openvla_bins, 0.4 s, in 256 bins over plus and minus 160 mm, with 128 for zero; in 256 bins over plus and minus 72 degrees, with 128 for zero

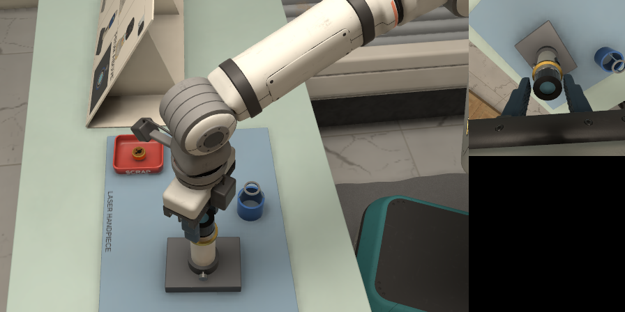R -47 91 837, -3 61 79, 47 -70 55, 43. Camera 880, 3 -61 -79

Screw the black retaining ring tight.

128 128 128 129 113 108 1
